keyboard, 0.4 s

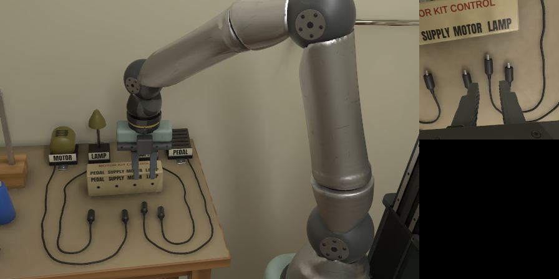R -96 594 795, 1 100 0, 99 -1 15, 24. Camera 701, 4 53 85, 100 -8 0

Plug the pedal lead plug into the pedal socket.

> a2 f46 w8 e1
